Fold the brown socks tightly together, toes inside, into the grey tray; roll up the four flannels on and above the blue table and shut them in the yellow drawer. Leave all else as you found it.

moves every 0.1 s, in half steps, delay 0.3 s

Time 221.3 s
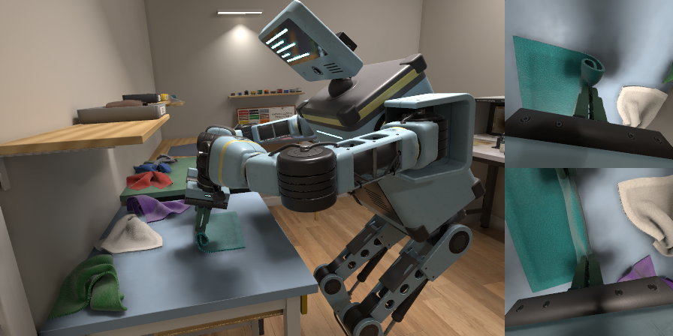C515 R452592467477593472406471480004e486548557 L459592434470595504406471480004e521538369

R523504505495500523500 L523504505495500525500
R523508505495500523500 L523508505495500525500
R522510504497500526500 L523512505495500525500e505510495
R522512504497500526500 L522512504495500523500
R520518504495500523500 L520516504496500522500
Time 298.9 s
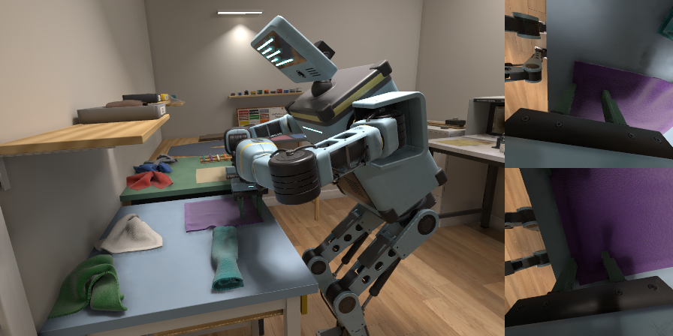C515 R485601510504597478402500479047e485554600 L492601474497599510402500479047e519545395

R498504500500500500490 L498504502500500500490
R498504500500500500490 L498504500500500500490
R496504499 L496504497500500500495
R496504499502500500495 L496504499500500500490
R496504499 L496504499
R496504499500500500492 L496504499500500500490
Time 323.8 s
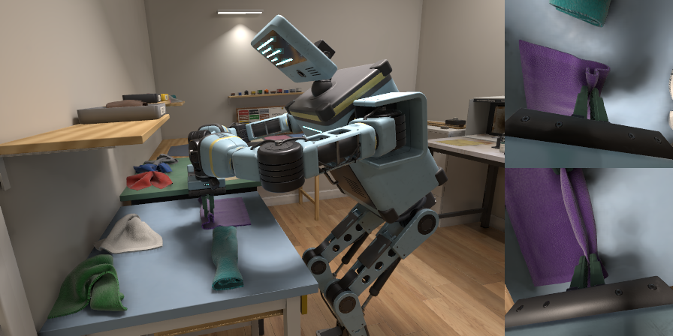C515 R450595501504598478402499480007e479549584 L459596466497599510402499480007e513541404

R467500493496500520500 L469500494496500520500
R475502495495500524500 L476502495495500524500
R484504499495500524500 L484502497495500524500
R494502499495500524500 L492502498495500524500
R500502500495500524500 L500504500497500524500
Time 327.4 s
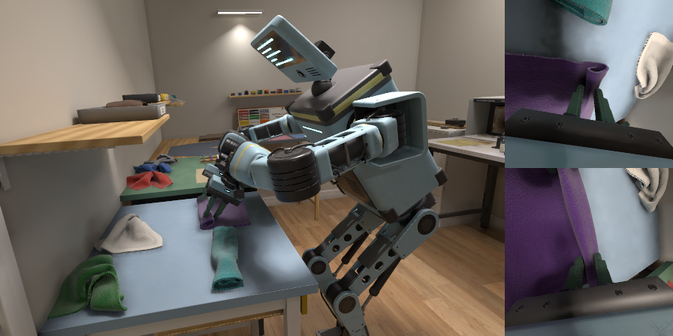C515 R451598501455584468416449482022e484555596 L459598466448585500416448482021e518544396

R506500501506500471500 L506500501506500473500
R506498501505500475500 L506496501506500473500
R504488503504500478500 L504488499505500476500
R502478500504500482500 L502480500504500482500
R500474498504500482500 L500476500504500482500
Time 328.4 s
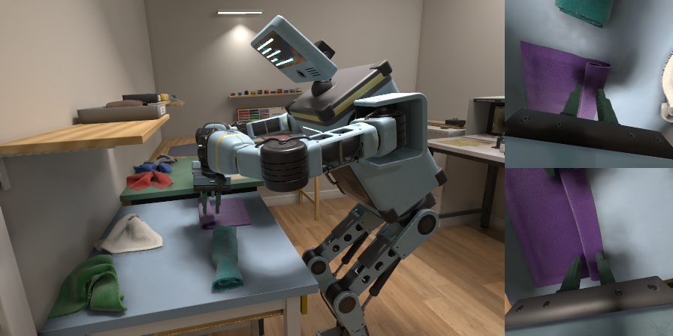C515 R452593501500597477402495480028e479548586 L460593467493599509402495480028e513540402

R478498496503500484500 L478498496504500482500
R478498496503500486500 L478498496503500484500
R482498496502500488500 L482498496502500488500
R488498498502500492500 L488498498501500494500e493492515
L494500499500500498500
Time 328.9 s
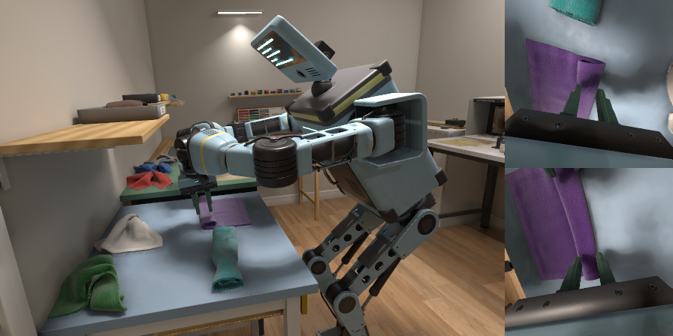C515 R446592500518596481403514480028e477546577 L455592466511599513403514480028e509540410

hold
hold
hold
hold
R500502500
R502506500 L502504500
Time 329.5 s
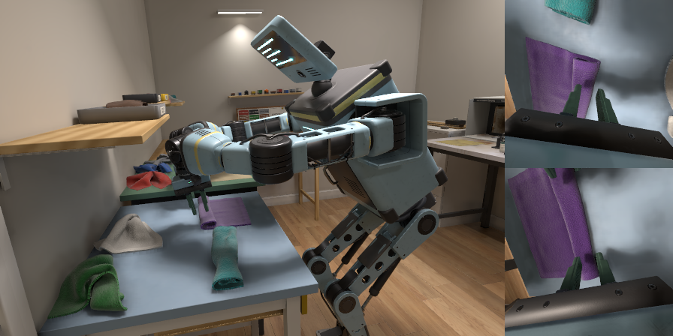C515 R445592500521596481404517480028e477546574 L453592465514598514403517480028e508539412

R502512498500502500500 L504510501
R504518499 L505516503
R504520499 L505520503
R502524500 L504524501500500498500
R502524500 L502524498
R502520502 L502520500
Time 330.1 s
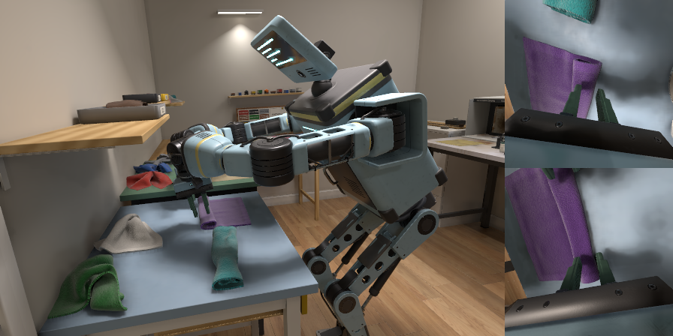C515 R446595500521596481403517480028e477547574 L454595466514598514403517480028e508540412

R502512500 L500514500
R500506500
L500502500
hold
hold
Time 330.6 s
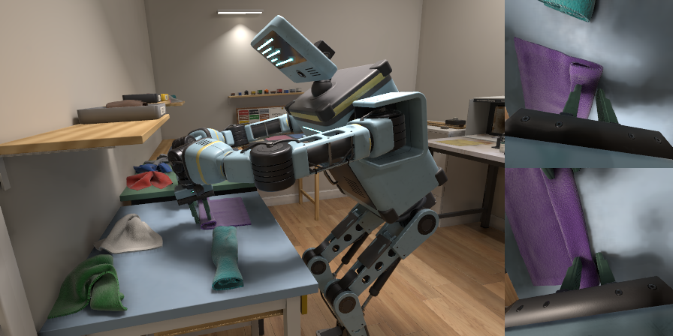C515 R446600500521596481403517480028e478549575 L455600466515598514404518480028e509543412

hold
R500502500
L500502500
hold
R500502500
L500502500
R502502500500500500494 L500502500500500500494
L502502500
R502502500500500500493 L504502501500500500490
R504502501 L504500501500500500490
R504500501500500500492 L504500501500500500497
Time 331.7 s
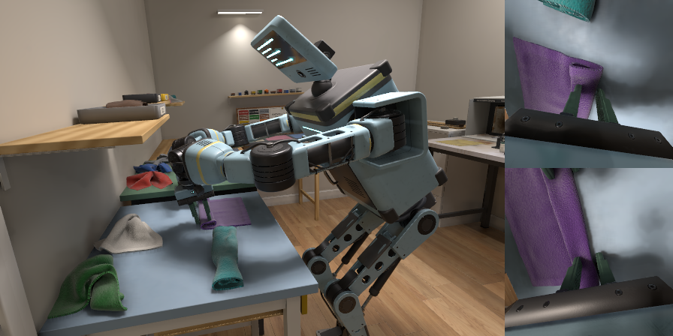C515 R446600500521596481403517480024e478550575 L455600466515598514404518480023e509544412

R504500501500500500492 L504502501
R504502501500500500497 L504502501500500500497
hold
R504502501 L504500501
R506502501 L504502501
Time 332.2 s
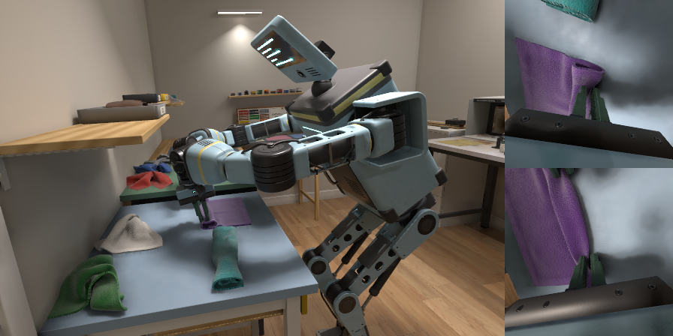C515 R447600500521596481403517480009e478550575 L456600466515598514404518480010e509544412

L504502501
R502502500500500500490
hold
hold
L500502500
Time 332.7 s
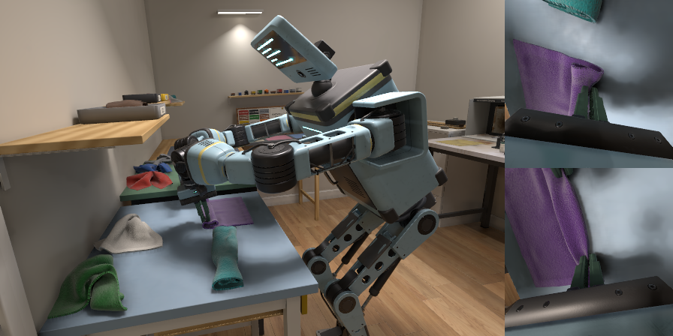C515 R448600500521596481403517480005e478550576 L457600466515598514404518480006e509544411

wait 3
R502496498499500504500 L502496500499500506500
R502490498498500510500 L502490500498500512500
R502484500496498518500 L502484500496500518500
R504482501495498524500 L504482501495500524500
R506482501495500525500 L506482501495500525500
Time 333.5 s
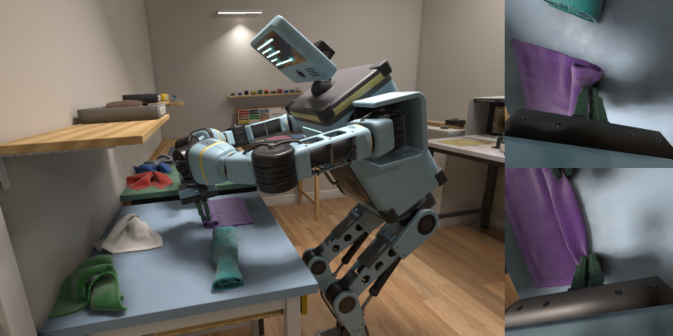C515 R448599500519596481403515481004e478550577 L457600466512598513403515480006e510544410

R508484502495500525500 L506484501495500525500
R508488502495500524500 L508488502495500525500
R510490502495500525500 L510490502495500524500
R510494502495500525500 L512494502495500524500
R510496502495500525500 L511496504495500525500
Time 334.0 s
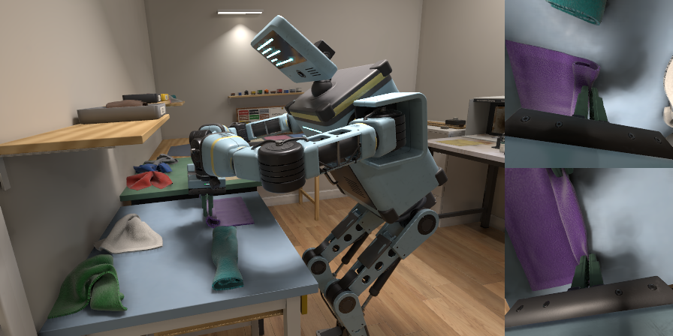C515 R450595501498597477402493480004e479549585 L458595467490599509402492480006e513541403

R512500502495500525500 L512498502495500525500e509494486
R512500502495500525500 L512498502495500524500
R512500502495500525500 L512500502495500524500
R512502502495500525500 L512502502495500525500
R512502502497500526500 L514504503493500525500
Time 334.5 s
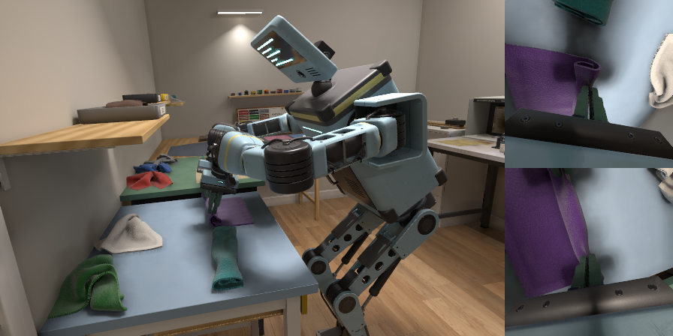C515 R453594501475593472407469481004e481549592 L462594467467594504407469481005e516540398

R512502502497500526500 L512504502493500525500
R514508503495500525500 L512508500495500525500
R512510502495500525500 L512510502495500524500
R510508502496500520500 L512510502496500520500
R508508502497500514500 L508506502497500514500
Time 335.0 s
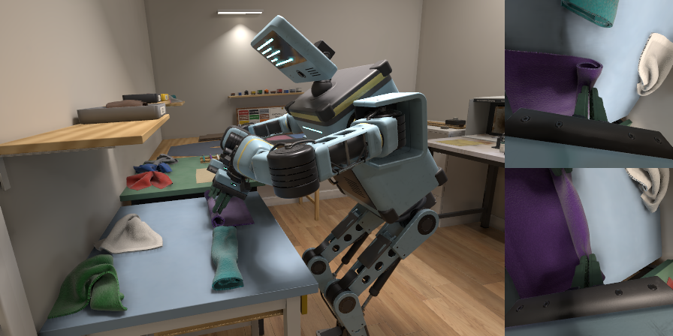C515 R457594502454583468417447482004e483552597 L465595468446584499417446483005e518542395

R504504501498500508500 L504504501
L500502500500500502500
hold
L500500500
hold
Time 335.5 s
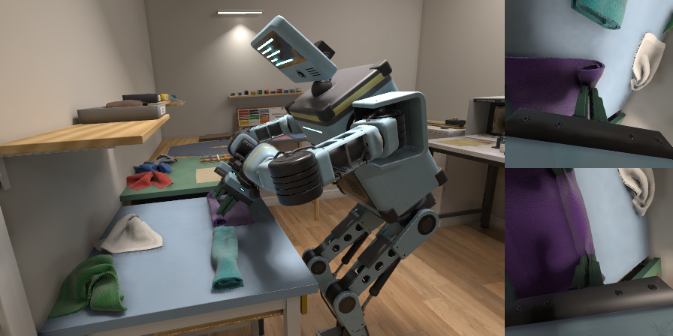C515 R459596502444575466425436484004e485556599 L467596468435576497425436485005e519546395

R500504500500498502500 L500504500
R500508502500498502510 L502508500500500500503e497494504
R500506502500500500504 L502506500500498498500e498496502
R500502500500500498500 L500500500501500496504
R500500500501500496500 L500500500
R500498500501500496509 L500498500500500498505
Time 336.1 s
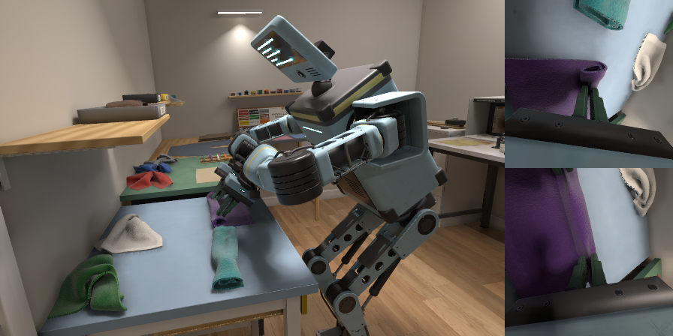C515 R459597503444575465425436484014e486556599 L467597468435576497425436485007e519545395

R500498500501500496500 L502498500501500494500
R502498500502500492503 L502500500502500490503
R504502501504500482500 L504502501503500484500
R506504501505500476504 L506502501505500476503
R506502501506500473500e491480492 L506502501506500473500
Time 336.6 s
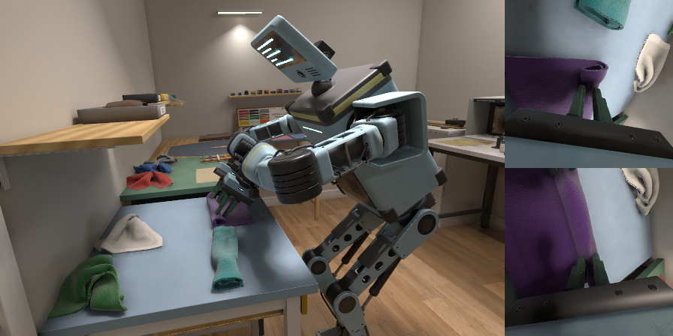C515 R459597503446577466423439483018e485556599 L468597469439579498422439484019e519545395

R508502502506500473503 L506502501506500473504
R508502502506500473500 L506502501508500473500
R506502501506500473503 L508502502508500473500
R506498501506500473500 L506498501506500473500
R506496501506500473500 L506494501505500475500
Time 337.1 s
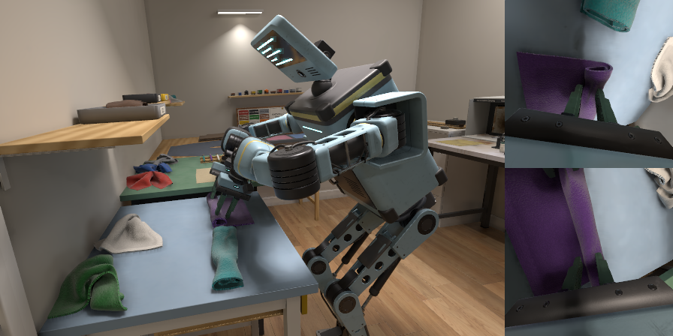C515 R461598503466589470411459481025e484552597 L469598469458591502411459481026e518543395

R504486501505500476500 L504486501504500478500
R500478500504500482500 L500480500504500482503
R498476500504500482500 L498478500504500482500
R496480499504500480500 L496480499504500478500
R490488498505500476500 L490486498505500476500
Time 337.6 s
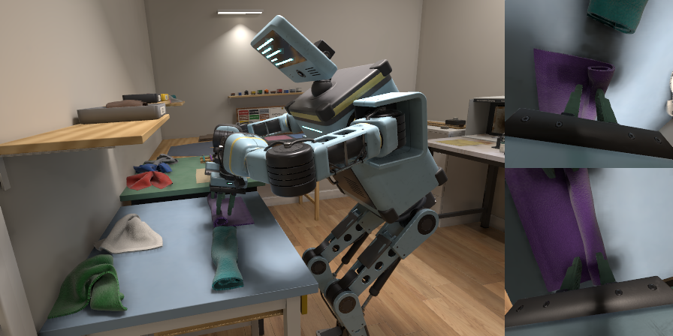C515 R462596503488596474404482479028e482550594 L470596469480598507404482480026e517541397

R484492497505500476500 L484492497505500476500e486492520
R480494496504500478500 L480496496504500478500e485492521
R478496496504502482500 L478496496504500482500
R478498496503502484500 L478498496503500484500
R478500496503500486500 L478500496503500486500
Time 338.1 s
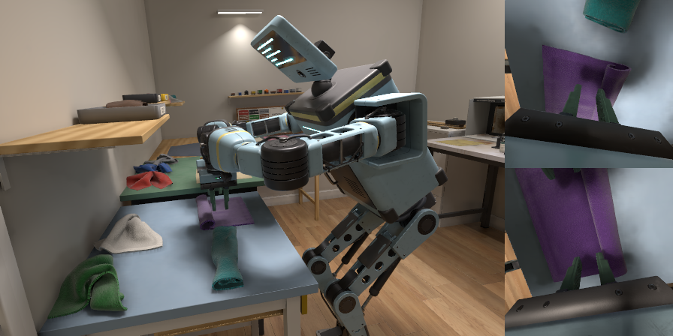C515 R459591503507597478402503479028e480547589 L468592469501599511402503479029e514539400

R482500496502500488500 L482500496502500488500
R488498498502500492500 L488500498502500492500
R494498499 L494500499
hold
hold
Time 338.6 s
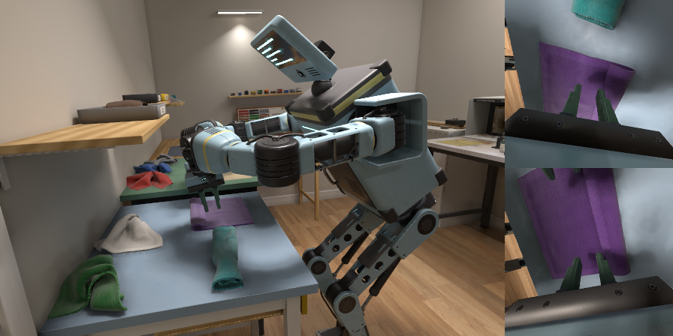C515 R454591501521596481404517480028e478546580 L462591467515598514404517480029e511539407

R494502499 L496502497
R490504498500500502500 L491502496500500502497
R486506497499500504500 L485506495499500504500
R482508496499500504497 L483508494499500506500
R483510494501500504500 L481510494499500506500
R483512494501500506500 L481510494499500504500
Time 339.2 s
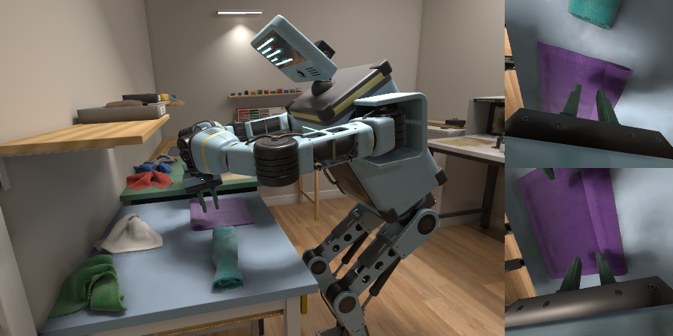C515 R452591501521596481404517480028e478546579 L461591467514598514404517480027e510539407

R483512494499500506500 L482512496499500506500
R484514497499500506500 L484514497499500506500
R486516497 L486516497
R488518498 L489518496
R490518498 L490518498
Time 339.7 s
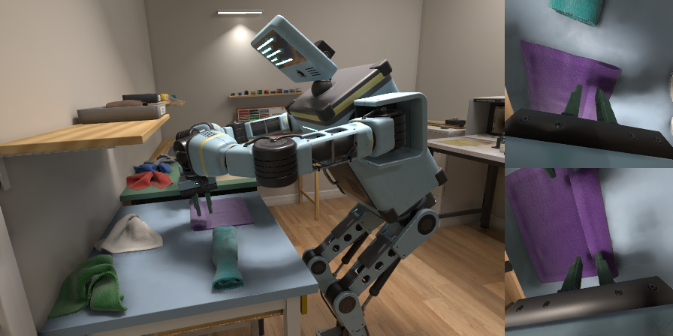C515 R447594500516597481403512480025e477547577 L456594466509599513403512480026e510540408

R492518498 L490518498
R488512498 L488512498
R482506496 L482506496
R480502496 L480502496
R480502496 L480502496
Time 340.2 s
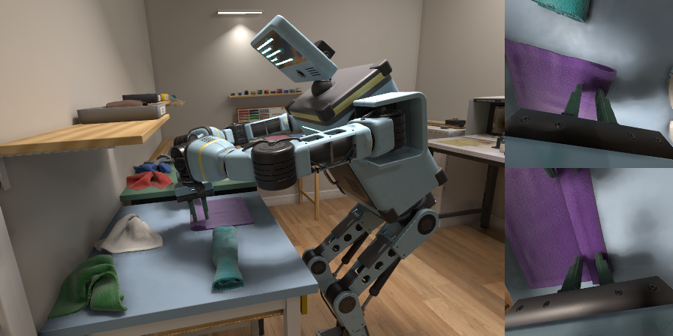C515 R444599499515597481403511480025e478548575 L453599465508599513403511480026e509543411

R478500496 L480500496
R478500496 L478500496500500500497
R484500497 L482500496
R488500498 L488500500
L494500499
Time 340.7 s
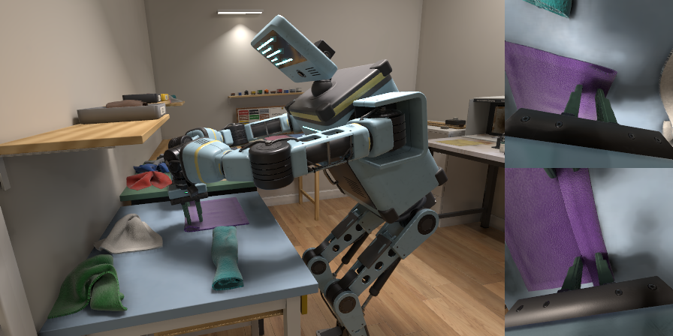C515 R439600498515597481403510479025e477548571 L448600464508599513403511480026e508543414

hold
hold
R500502500499500506500 L500500500499500506503
R500502500498500512500 L500502500498500512500
R500502500496500518500 L500502500494500517500e510492473
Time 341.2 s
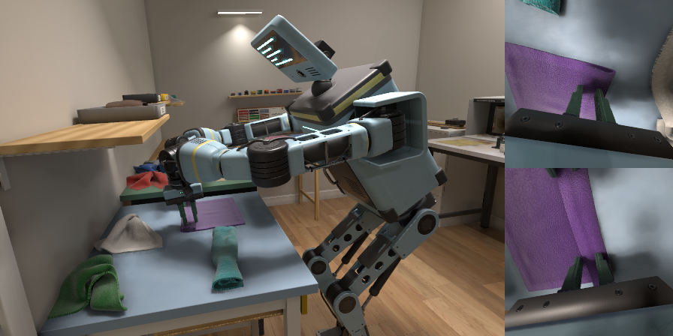C515 R437600498514597481403510480025e477547569 L445600463508599513403511480023e507542417

R500502498494500521503 L500502500496500522500
R500502500493500523500 L500502500495500524500
R500502500496500522500 L502502500495500524503
R502502500496500518500 L502502502496500520500
R500500498495500513500 L500502500497500514500
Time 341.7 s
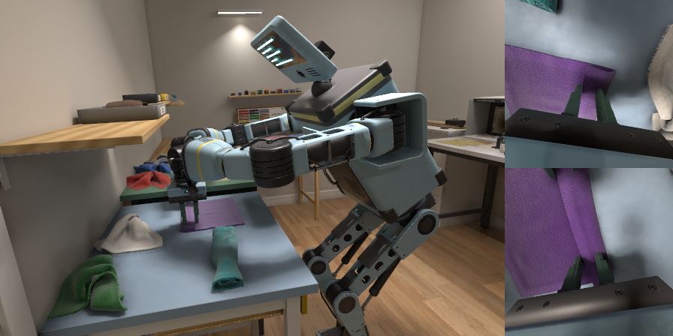C515 R437600497502597478402498479028e477548575 L445600463496599510402498480026e509542411

hold
R500500500
hold
hold
hold
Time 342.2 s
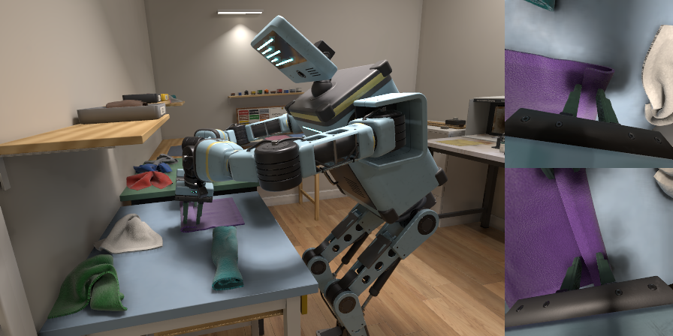C515 R437600497488596474404483480028e478549581 L445600463481598506404482480029e511542406

R500502500
R500504500
hold
R498504498 L500502500
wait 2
R500502500
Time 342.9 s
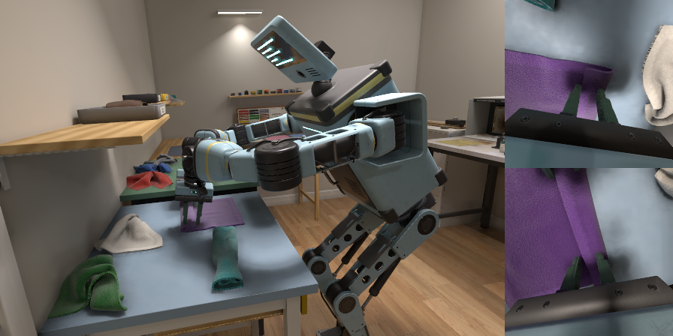C515 R437600497488596474404483480028e478550581 L445600463481598506404483480029e511542406

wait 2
R500502500502502500503 L498502500500500500503
R498502500 L498504500500500500503
R496502499500500498504 L496502499500500500503
R496502499 L496502499500500498500
R494504499500500498505 L494502499501500496506
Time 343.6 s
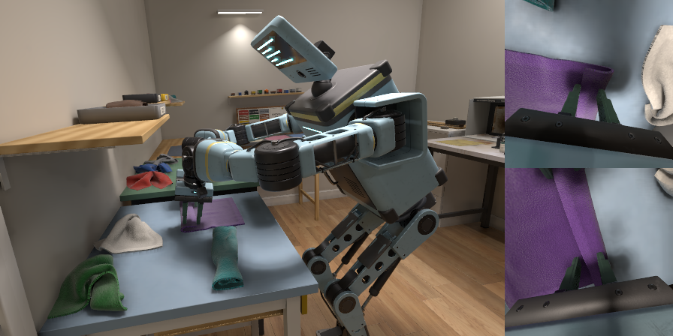C515 R437600497488596475403483481031e478550580 L445600463481598506404482480032e511542406

R494502499500500498500 L494502499
R494502499501500496504 L494502499500500498504
R494502501 L494502499500500498500
R494502499500500498504 L494504499501500496504
R494502499 L494502499
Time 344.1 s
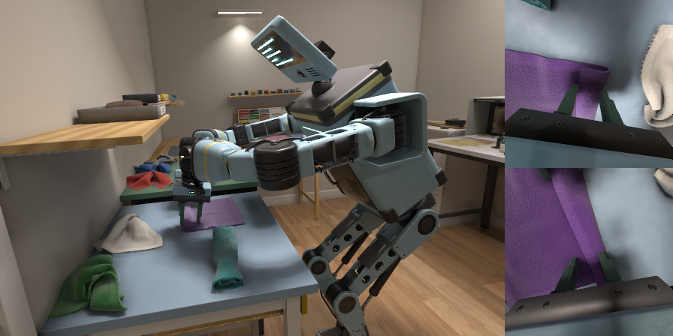C515 R436600497490596475403485480043e478549579 L444600463483598507403484480043e511542407

R494502499500500498504 L496502499500500498505
R494502499 L494502499500500498500
R494502499500500498503
L496502499
R496502499 L496502499500500500500
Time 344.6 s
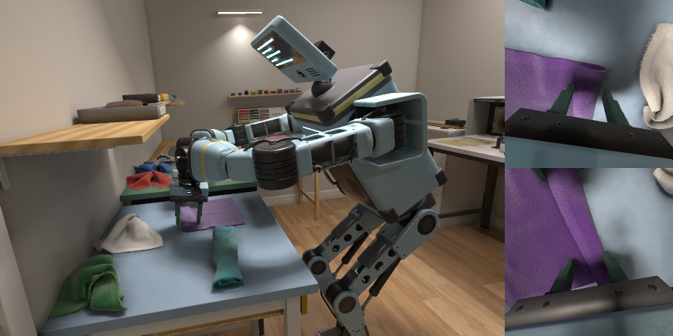C515 R434600497493597475403488480052e478549577 L443600463485599508403487480052e510542409

hold
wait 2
L500498500
L502492500
L504486501
L508484502500500498490
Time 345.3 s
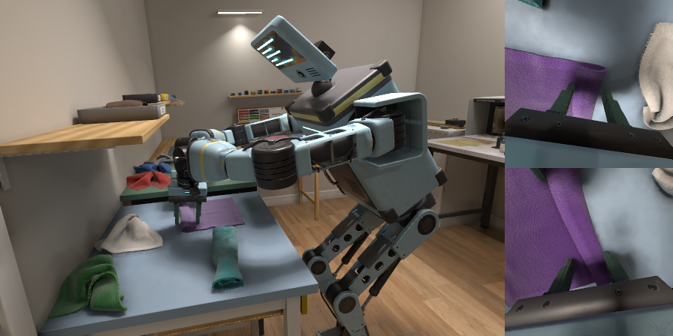C515 R434600497494597476403489480055e478549576 L442600463486599508403488480053e509542410

L512488502
L515496505500500500489
L516500503
L514504503
L508510502
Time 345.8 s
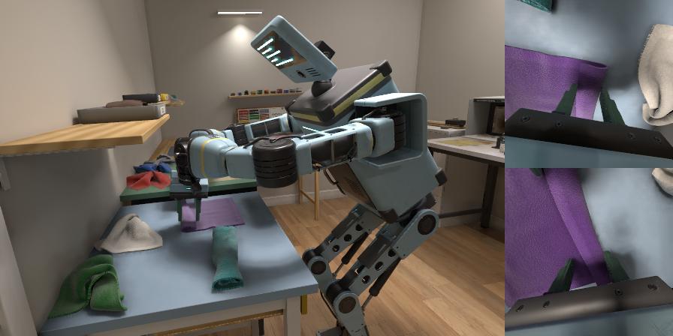C515 R434600497494597476403489480055e478549576 L444597463487599508403489480042e510541409

L502518500
L500518500
L500512500
L500506500
L500502500500500500497
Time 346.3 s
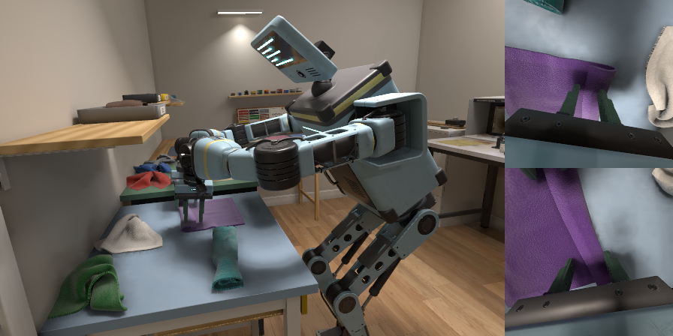C515 R434600497494597476403489480055e478549576 L447600464487599508403488480035e511542407

hold
hold
L498502500
hold
hold
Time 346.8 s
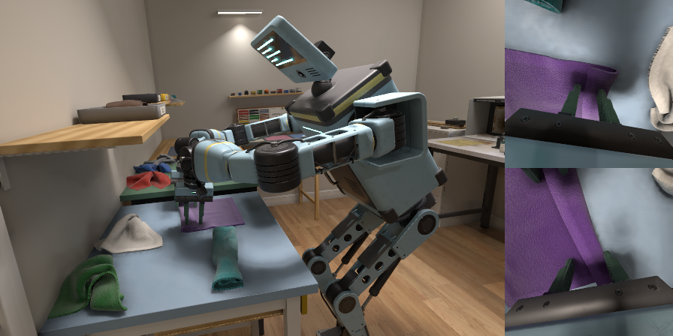C515 R434600497494597476403489480055e478549576 L447601464487599508403488480032e511543407

hold
L500502500500500500503
hold
L500502500500500500497
hold
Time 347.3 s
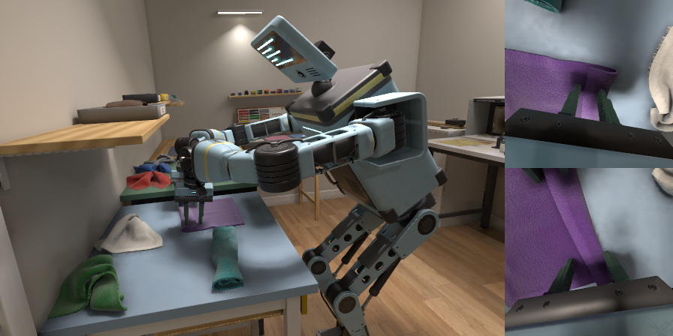C515 R434600497494597476403489480054e478549576 L447601464487599508403489480033e511543407

hold
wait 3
L498504500500500500504
hold
L498502500500500498505
L496502499
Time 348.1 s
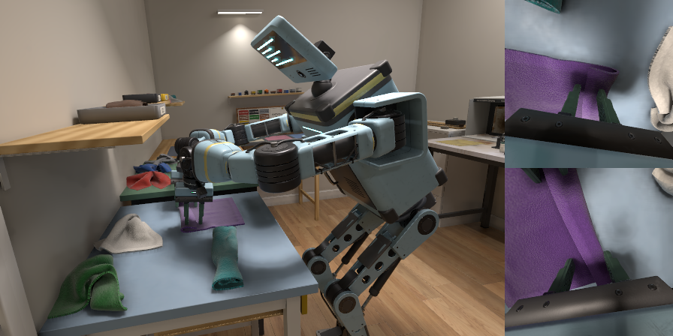C515 R434600497494597476403489480054e478549576 L447601464487599508403489480031e511543407

L494502501500500498504
L494502499500500498500
L496502499500500498505
L496502499500500498500
L494504499500500498504
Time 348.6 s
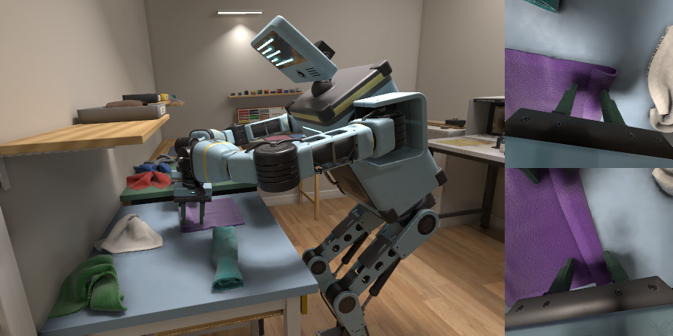C515 R434600497494597476403489480054e478549576 L446601464488599508403490480043e510543408

L494502499500500498500
L496502499500500498504
L494502499
L494502499500500498500
hold
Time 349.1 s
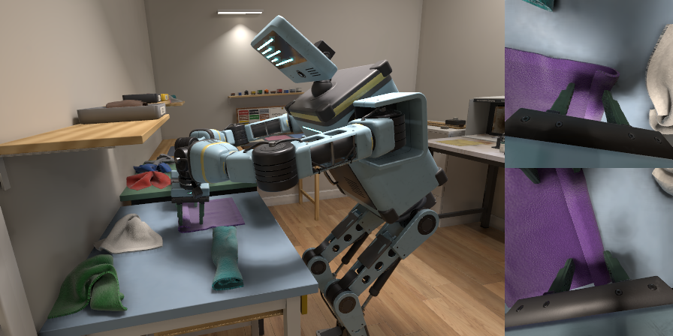C515 R434600497494597476403489480054e478549576 L445601463490599508402492480052e510543409

hold
L498502500
L498502500500500500503
L498502500500500500503
L500502500500500500497
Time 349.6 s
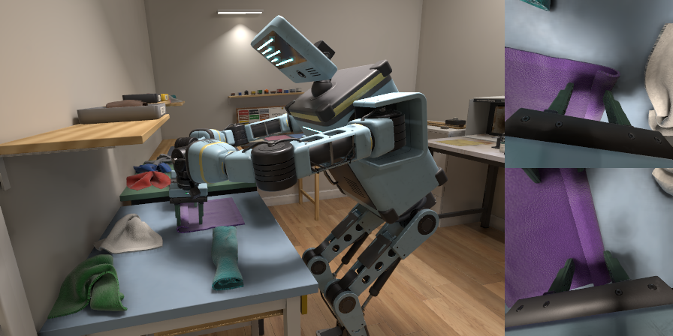C515 R434600497494597476403489480054e478549576 L444601463491599509402493480056e509543410

hold
hold
R498498502500500498496 L496498499
R496492501501500496490 L494492499500500498491
R490486498502500492490 L492486498501500496500
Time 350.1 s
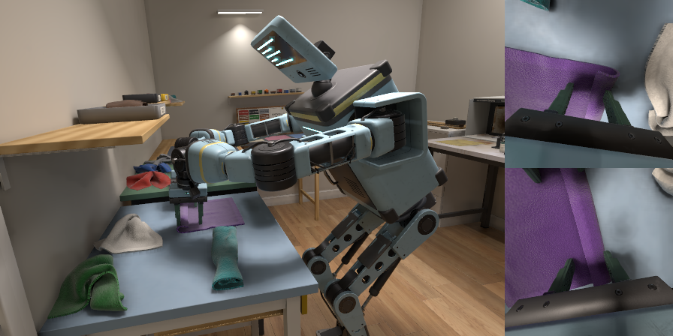C515 R434600497494597476403489480054e478549576 L444601463491599509402493480056e509543410

R488482498502500488494 L490482500501500494493
R488486500503500486500 L486484497502500492496
R486490497503498486495 L482490496502502490494
R484496497502500488500 L480496496502500490500
R484498497502500490492 L482500496502500490485
